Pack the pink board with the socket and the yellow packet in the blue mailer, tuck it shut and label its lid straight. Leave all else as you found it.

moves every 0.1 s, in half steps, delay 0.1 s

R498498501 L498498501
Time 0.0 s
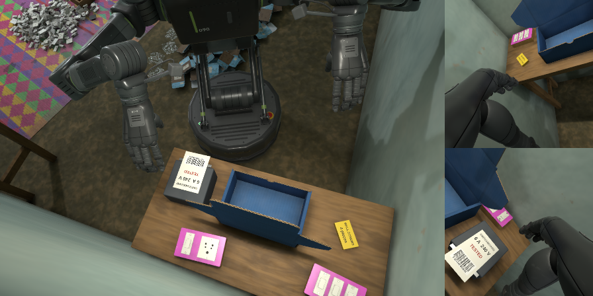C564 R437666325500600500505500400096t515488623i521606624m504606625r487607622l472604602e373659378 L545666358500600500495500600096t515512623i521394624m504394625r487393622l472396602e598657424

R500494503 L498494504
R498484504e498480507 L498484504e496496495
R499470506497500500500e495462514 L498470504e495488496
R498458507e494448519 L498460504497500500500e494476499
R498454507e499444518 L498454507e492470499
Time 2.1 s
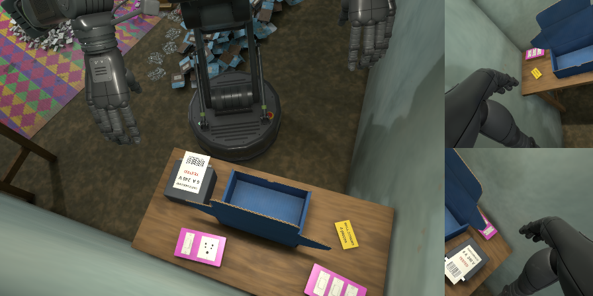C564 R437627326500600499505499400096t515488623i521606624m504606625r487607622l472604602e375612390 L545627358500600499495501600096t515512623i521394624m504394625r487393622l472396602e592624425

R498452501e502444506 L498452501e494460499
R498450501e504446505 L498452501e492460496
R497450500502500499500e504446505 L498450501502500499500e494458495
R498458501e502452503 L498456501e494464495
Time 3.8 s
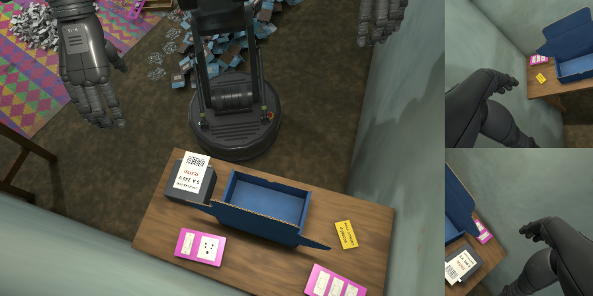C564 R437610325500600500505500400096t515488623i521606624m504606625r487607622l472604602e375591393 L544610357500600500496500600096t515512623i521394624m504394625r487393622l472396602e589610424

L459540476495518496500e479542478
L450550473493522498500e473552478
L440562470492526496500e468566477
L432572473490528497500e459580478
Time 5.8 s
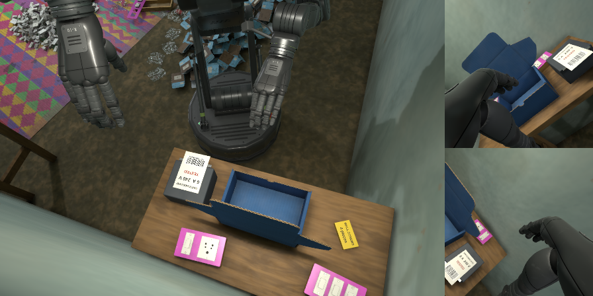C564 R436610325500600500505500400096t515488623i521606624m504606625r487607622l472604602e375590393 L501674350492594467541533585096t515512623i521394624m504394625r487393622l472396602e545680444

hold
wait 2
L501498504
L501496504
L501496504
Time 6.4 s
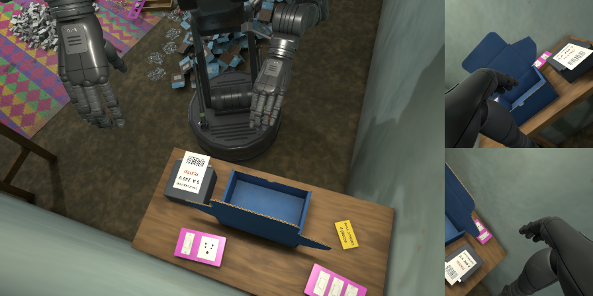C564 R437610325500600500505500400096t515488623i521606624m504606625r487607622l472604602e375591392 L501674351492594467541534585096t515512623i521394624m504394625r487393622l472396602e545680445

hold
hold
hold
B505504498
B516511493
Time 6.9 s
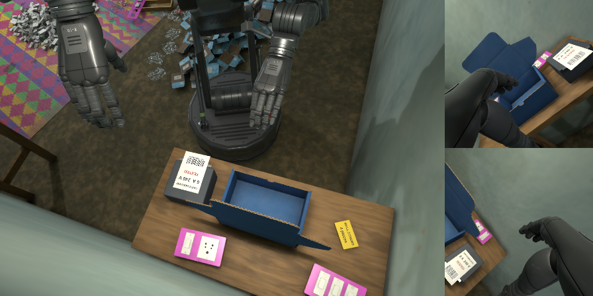C564 R436610325500600500505500400096t515488623i521606624m504606625r487607622l472604602e375591392 L501674351492594467541534585096t515512623i521394624m504394625r487393622l472396602e545680444

B529520488
R510502490501500502500 B539527483
B545532481
B548533480
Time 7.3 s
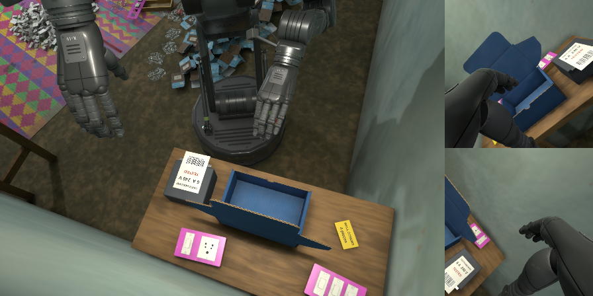C564 R439609317501600500502500400096t515488623i521606624m504606625r487607622l472604602e381590385 L505674341491594466543534583096t515512623i521394624m504394625r487393622l472396602e552680432

R498498501 B545531482
L495496506 B537525484
B525518489
B513509494
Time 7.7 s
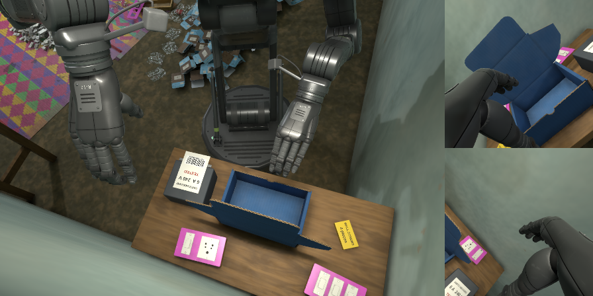C564 R446610298500600501497501400096t515488623i521606624m504606625r487607622l472604602e390590372 L513675318488594468548534581096t515512623i521394624m504394625r487393622l472396602e563680409

hold
hold
hold
hold
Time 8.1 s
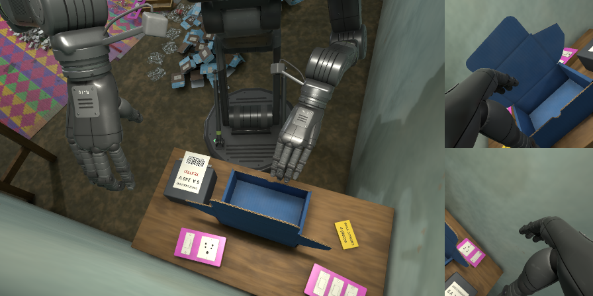C564 R446609298500600500496500400096t515488623i521606624m504606625r487607622l472604602e390590370 L513674317488594467549534580096t515512623i521394624m504394625r487393622l472396602e565681406

hold
hold
hold
hold
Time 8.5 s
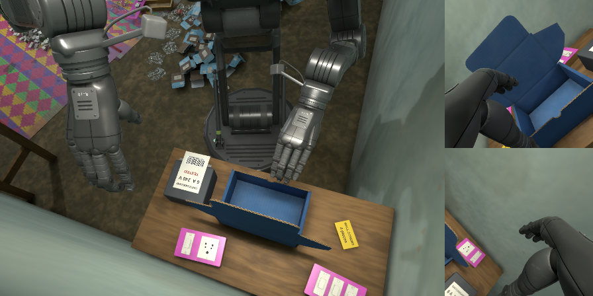C564 R446610296500600500496500400096t515488623i521606624m504606625r487607622l472604602e391591370 L513674316488594468549534581096t515512623i521394624m504394625r487393622l472396602e565680405

hold
hold
hold
R503500500
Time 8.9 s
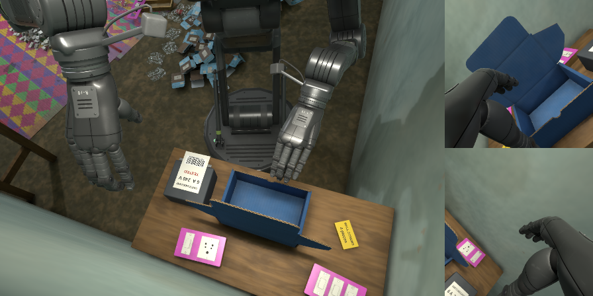C564 R446610297500600500496500400096t515488623i521606624m504606625r487607622l472604602e391590370 L513674316489594468549534581096t515512623i521394624m504394625r487393622l472396602e565680405

R507500502501502494500
R514502502500502487500
R521504502502504479500
R530508500504506472500e499512498
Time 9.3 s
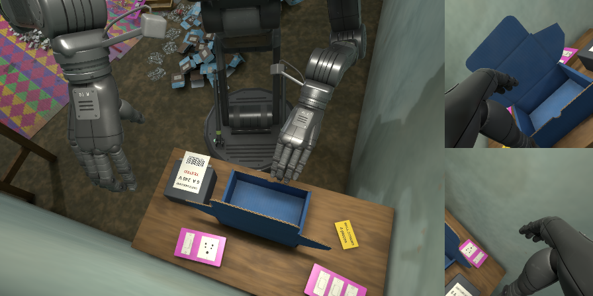C564 R447610297504600501495501400096t515488623i521606624m504606625r487607622l472604602e391591370 L513674316489594468549534581096t515512623i521394624m504394625r487393622l472396602e565680405

R537508500507510462500e496512501
R544508499508512454500e498522497
R552504499512516446500e498528497
R556500498516518438500e498530497
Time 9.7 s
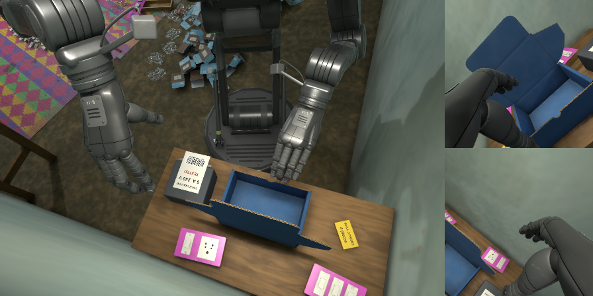C564 R455612296528596504490507401096t515488623i521606624m504606625r487607622l472604602e390594369 L513674316489594468549534581096t515512623i521394624m504394625r487393622l472396602e565680405

R557492500520522430500e494530499
R556484498525526424500e491536504
R552474496532530416500e491540504
R547464492540532410500e494542502
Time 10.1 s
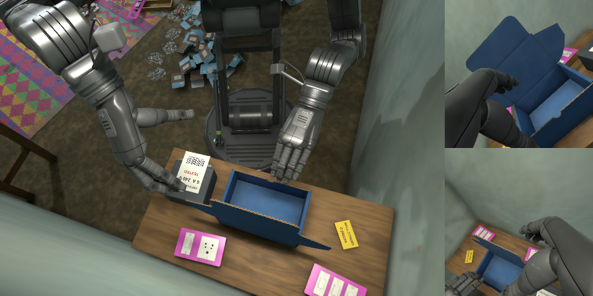C564 R470610296574566509483531407096t515488623i521606624m504606625r487607622l472604602e389603369 L513674316489594468549534581096t515512623i521394624m504394625r487393622l472396602e565681405

R539450488545532404500e492544506
R528442484550532397500e494546505
R518428481557532390500e493548508
R508420484560526387500e494550509
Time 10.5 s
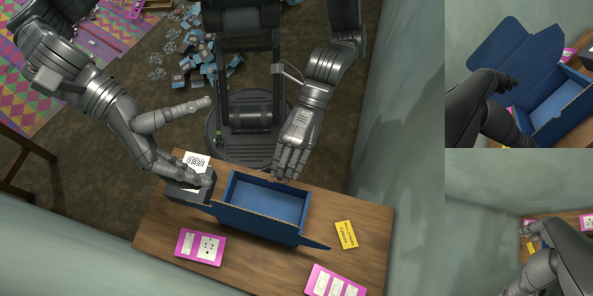C564 R478597292600502500498568426096t515488623i521606624m504606625r487607622l472604602e388612370 L513674316488594468549534581096t515512623i521394624m504394625r487393622l472396602e565680405

R503412490557520387500e498544507
R495410496554514392500e501536504
R486416498552508393500e500536507
R473430498553506395500
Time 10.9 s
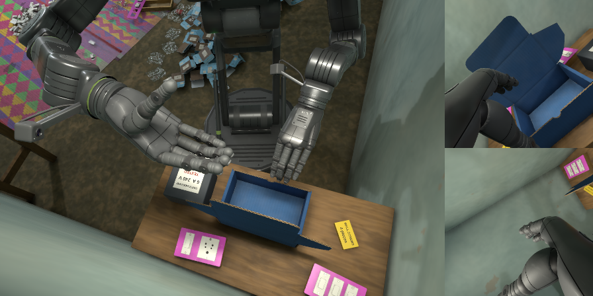C564 R477580289579443478542577452096t515488623i521606624m504606625r487607622l472604602e387618371 L513674316489594468549534581096t515512623i521394624m504394625r487393622l472396602e565680405

R462450493559504396500
R452470489562502396500
R446492485563502398500
R442514483564502399500
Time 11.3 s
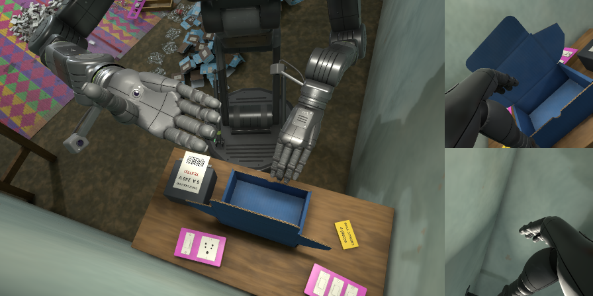C564 R468568286524420445587543476096t515488623i521606624m504606625r487607622l472604602e387624373 L513674316489594468549534581096t515512623i521394624m504394625r487393622l472396602e565680405

R444538485565502403500
R446562485568502404500e504534509
R450582490567504407500e503530510
R455600496568508411500e501530512
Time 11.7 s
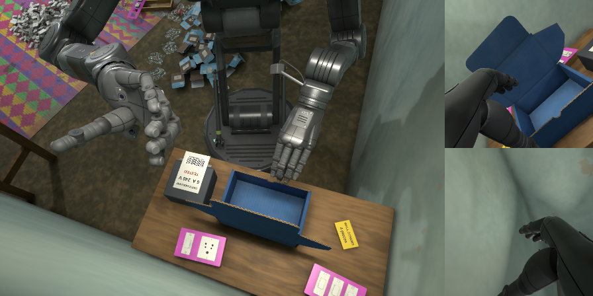C564 R454577280478455414597487482096t515488623i521606624m504606625r487607622l472604602e388630375 L513674316489594468549534581096t515512623i521394624m504394625r487393622l472396602e565680405

R460618503571512414500e504534512
R464634512572516416500e501534514
R468644524571520419500e500534517
R471646534569524423500e497532520
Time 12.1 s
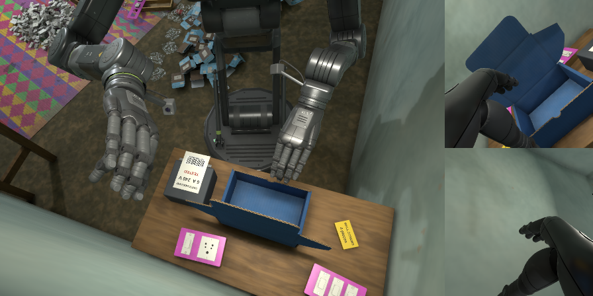C564 R445603280463520409574447458096t515488623i521606624m504606625r487607622l472604602e388637377 L513674316489594468549534581096t515512623i521394624m504394625r487393622l472396602e565680405

R476640545567528429500e500532520
R482630556563530438500e502530519
R488618564559530446500e500528517
R492604569555530454500e500526517
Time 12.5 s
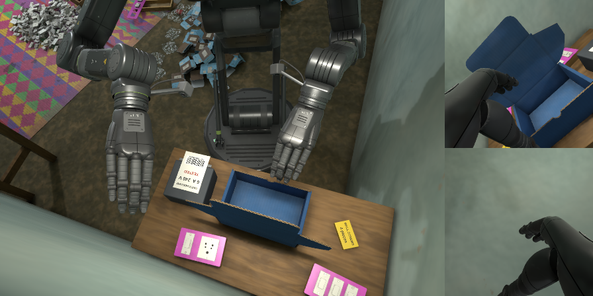C564 R441634289473574438535448422096t515488623i521606624m504606625r487607622l472604602e388643381 L513674316488594468549534581096t515512623i521394624m504394625r487393622l472396602e565680405

R495590569551530462500e501522514
R496576568544528469500e501518514
R498564564539524476500e501516512
R499552558536522481500e501514512
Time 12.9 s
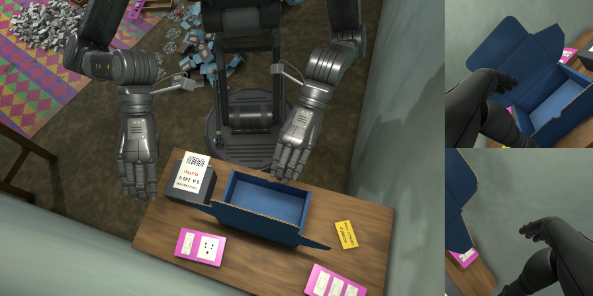C564 R440656306491597477503477403096t515488623i521606624m504606625r487607622l472604602e387649386 L513674316489594468549534581096t515512623i521394624m504394625r487393622l472396602e565680405

R499540548529518486500e502510509
R500528540523514490500
R498520531517510492500
R500510520511508494500
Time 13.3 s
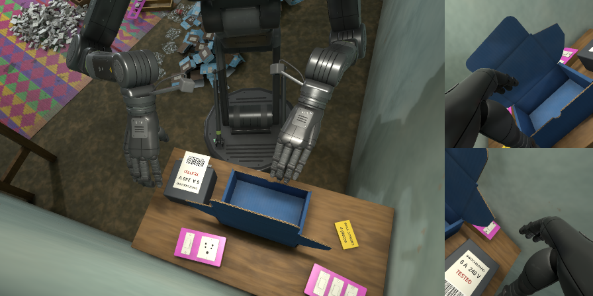C564 R440664315498600495491495401096t515488623i521606624m504606625r487607622l472604602e387651387 L513674316489594468549534581096t515512623i521394624m504394625r487393622l472396602e565680405

R500504510506504498500
hold
R501498502
hold
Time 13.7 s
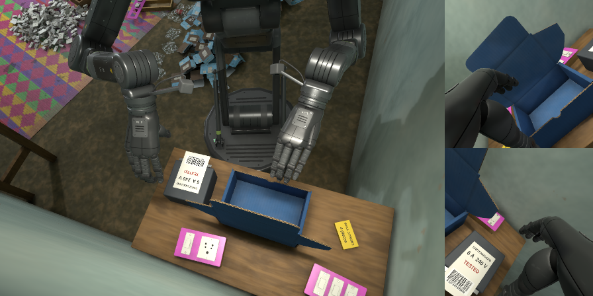C564 R439666318500600500487500401096t515488623i521606624m504606625r487607622l472604602e388652388 L513674316489594468549534581096t515512623i521394624m504394625r487393622l472396602e565680405

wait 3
R502496503
R502494503
hold
hold
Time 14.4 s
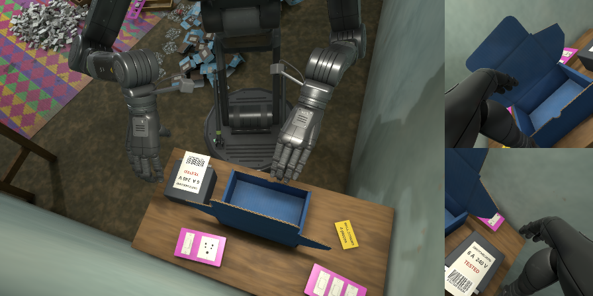C564 R440665318500600500487500401096t515488623i521606624m504606625r487607622l472604602e388651388 L513674316489594468549534581096t515512623i521394624m504394625r487393622l472396602e565680405

hold
R497520492t500502501i500498501m500497500r500497500l500498501 L497520492t500497501i500503501m500503500r500503500l500502501
R492544483t500507502i500496501m500498500 L494544482t500492501i500508501m500509500r500509500l500506503
R489570476t500501501i500498501m500498500r500498500l500499500 L492570473t500488501i500511501m500512500r500512500l500508504
R488580471 L492580469t500489500i500512500m500512500r500512500
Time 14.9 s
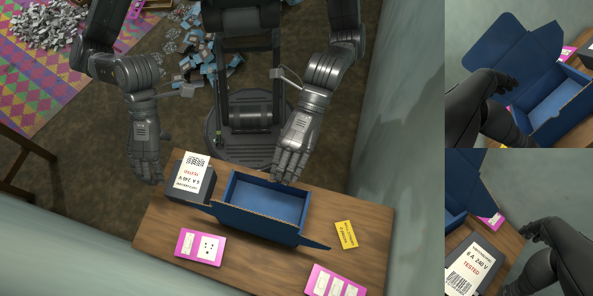C564 R439669316500600500487500401096t515490624i521603625m504604625r488604622l472603603e388653389 L512678314489594468549534581096t515509624i521398625m504398625r488397622l472398604e565681406

R492574476t500499500l500499501 L491574474t500489500i500511500m500512500r500512500l500505502
R496556485l501498501 L494556485t500488500i500511500m500512500r500512500l501507503
R499530496l501499501 L498528494t500487500i500511500m500512500r500512500l501512503
Rl500501500 L500508500t500488500i500511500m500512500r500512500l500515502
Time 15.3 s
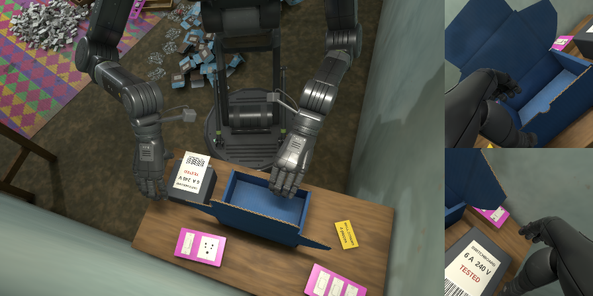C564 R437684311500600501487501401096t515491624i521603625m504604625r488604622l472602604e389657392 L511693309489594468549533581065t515494624i521414626m504414625r488413622l472406607e563682408

Rt500499500 Lt500494500i500506500m500503500r500505500l500510500
Lt500492499i500505499m500502499r500505500l500507499
Lt500501500i500502500m500502500r500502500l500500499
Lt500497500i500503500m500505500r500503500l500503500
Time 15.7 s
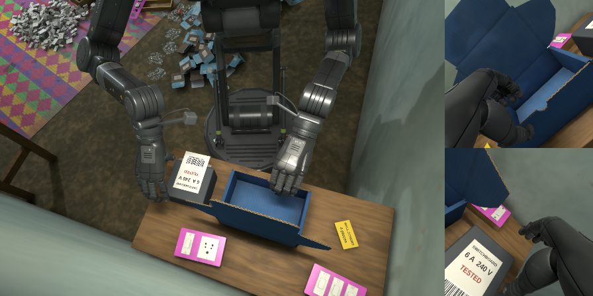C564 R437685311500600500487500401096t515490624i521603625m504604625r488604622l472601604e389657392 L510694309489594468549534581044t515482624i521424625m504422625r488424622l473422609e563682409

Lt500499500i500501500m500500501
Lt501483497i500508499m500503499r500504500l500505500
L501508502t500499500i500503500m500503500r500503500l500503500
L502526503t500498501i500504500m500505500r500505500l500505500
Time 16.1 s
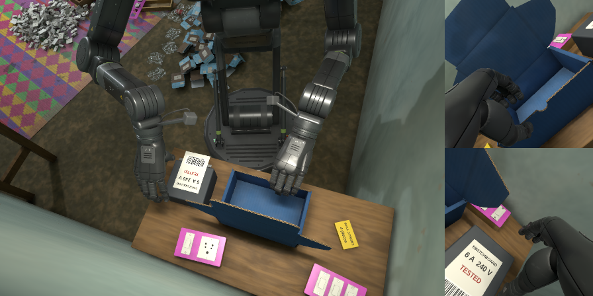C564 R437685311500600500487500401096t515490624i521603625m504604625r488604622l472601604e389657393 L510694309489594468549534581030t516473623i521430625m504426625r488428622l473426609e563682409

L502540503t499501501i500503500m500504500r500505500l500506500
L504542502i500504500m500505500r500505500
L504530502t500496500i500504500m500505500r500505500l500505500
Lt500496500i500504500m500504500r500505500l500505500
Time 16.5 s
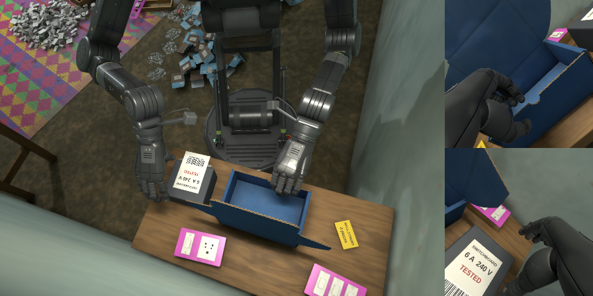C564 R437685311500600500487500401096t515490624i521603625m504604625r488604622l472601604e389657393 L511702309489594468549534581026t515474624i521434625m504432625r488434622l472432609e563683411

Li500504500m500505500r500505500l500505500
Lt500496500i500504500m500505500r500505500l500505500
Lt500496500i500504500m500505500r500505500l500504500
Lt500496500i500504500m500505500r500505500l500505500
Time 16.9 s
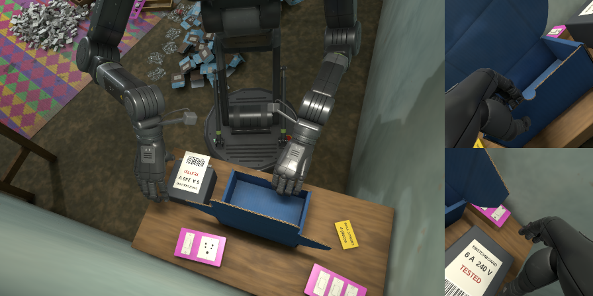C564 R437685311500600500487500401096t515490624i521603625m504604625r488604622l472601604e389657392 L511703309489594468549534581016t515469624i521439625m504438625r488440622l472438609e563683411

Lt500496500i500504500m500505500r500505500l500505500
Lt500496500i500504500m500505500r500505500l500505500
Lt500496500i500504500m500505500r500505500l500505500
Lt500496500i500504500m500505500
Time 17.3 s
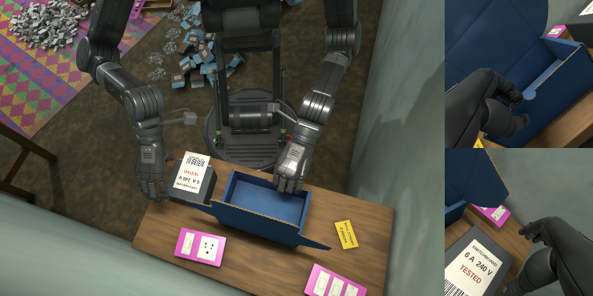C564 R437685311500600500487500401096t515490624i521603625m504604625r488604622l472601604e389657392 L511703309489594468549534581006t515465624i521443625m504444625r488446622l472444609e563683411

Lt500496500i500502500m500504500
Lt500498500m500501500r500501500
Lt500493498i500504499m500501499r500503500l501502500
Lt501487495i500508497m500503498
Lt502483493i499510496m500504497
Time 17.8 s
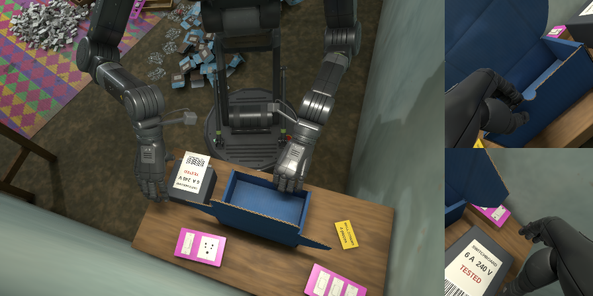C564 R437685311500600500487500401096t515490624i521603625m504604625r488604622l472601604e389657392 L511703309489594468549534581001t515462625i521445626m504447626r487449622l472447609e563683411

Lr501503498l500501500
R506502491 L506496505t501484494i499510496m500505498r501504498l500502500
R512510473498502501500 L521492512
R524516449498504501500e535498466 L539490518r500502499
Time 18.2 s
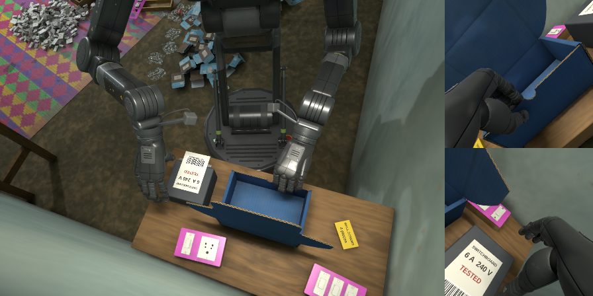C564 R438686310500600500487500401096t515490624i521603625m504604625r488604622l472601604e391658391 L512703309489594468549534581000t516460624i521445625m504448625r488451622l473450609e564683412

R537518430496506501500 L551494524
R543516415496506501500 L556496528
R545516411496506501500 L558498527
R543520408496506501500 L551498524
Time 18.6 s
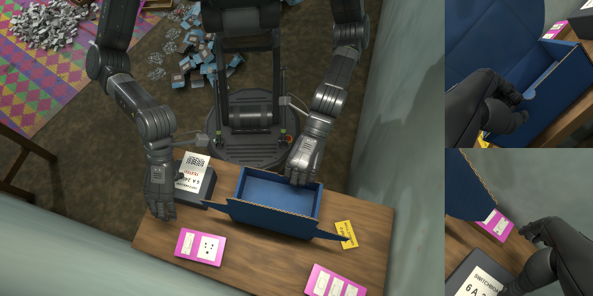C564 R445690295500600499483499401096t515490624i521603625m504604625r488604622l472601604e404656381 L522702314489594468549534581000t516460624i521446625m503449625r487451622l473450609e574681418

R541530412496506501500 L540502520
R535542421496506501500 L524502515
R527556432496506501500 L510500507
R518558451496504501500
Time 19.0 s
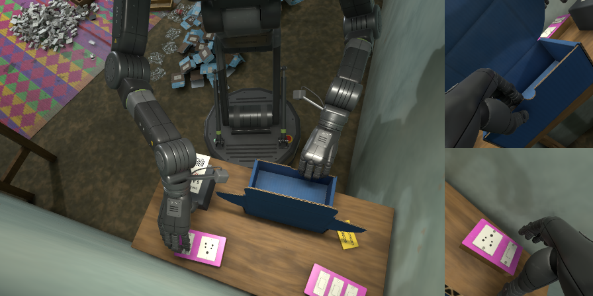C564 R453697277499600497479497402096t515490624i521603625m504604625r488604622l472601604e421652371 L529703317488594468549534581000t516460624i521446625m503449625r487451622l473450609e579680421

R512550469496504501500
R505530484
R501512494
R498500501497500500500
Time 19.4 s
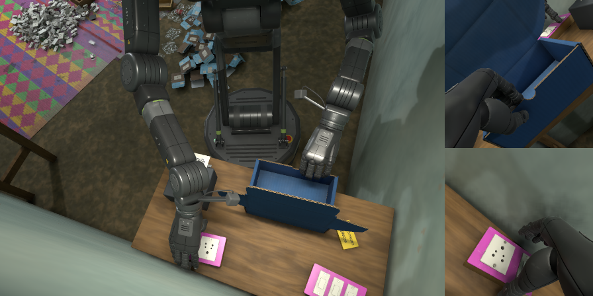C564 R455706271498600496477495403096t515490624i521603625m504604625r488604622l472601604e428650369 L529703317488594468549534581000t516460624i521446625m503449625r487451622l473450609e579680421

R497498502
hold
hold
hold
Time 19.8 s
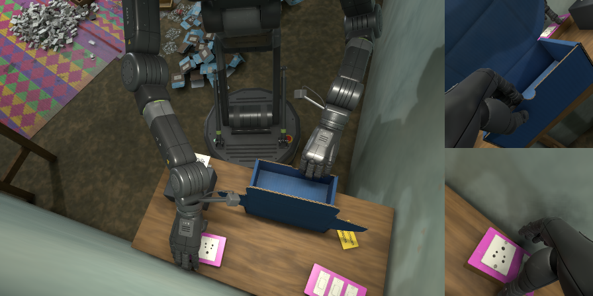C564 R455706271498600495477495403096t515490624i521603625m504604625r488604622l472601604e428650369 L529703317488594468549534581000t516460624i521446625m503449625r487451622l473450609e578680421

R498498501 L498498501
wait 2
R500500500 Lt500484494i499511496
R508512497506500498500
R515524496510500497500
R513518498 L498498501
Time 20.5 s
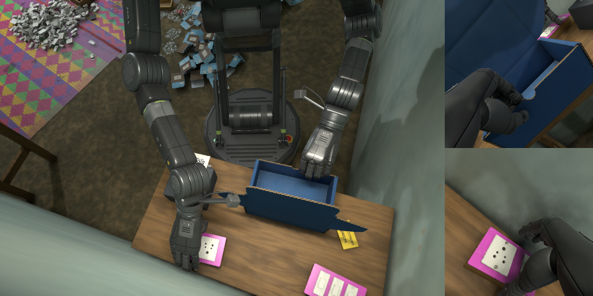C564 R456708271499600497477497403096t515490624i521603625m504604625r488604622l472601604e433648368 L529703317489594468549534581000t515460624i520446626m503449625r487451622l473450609e578680421

hold
R498498501500500500500
hold
hold
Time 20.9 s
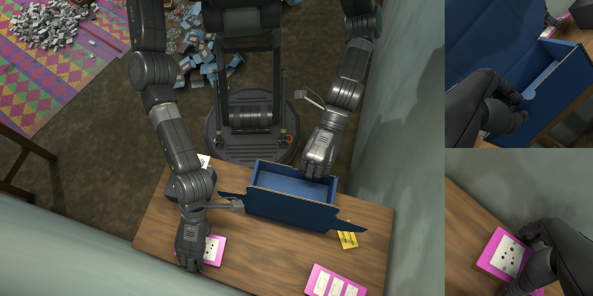C564 R457710270500600500477500403096t515490624i521603625m504604625r488604622l472601604e434647367 L529703317488594468549534581000t515460624i520446626m503449625r487451622l473450609e578680421

hold
R500516503t500506500i500494500m500495500r500495500l500496502
R500534503
R500530503i500495500m500495500r500495500l500496502
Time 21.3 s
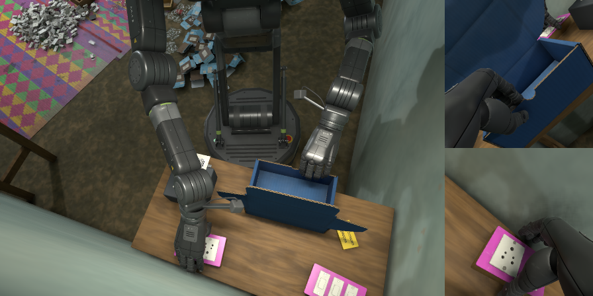C564 R457713270500600500477500403093t515492624i521599626m504601625r488601622l472598605e437647367 L529703317488594468549534581000t515460624i520446626m503449625r487451622l473450609e578680421

Ri500495500m500495500r500495500l500495502
Rt500498501i500495500m500495500r500495500
Rt500495499i500495500m500495500r500495500l500496501
Ri500501500m500495500r500495500l500495501
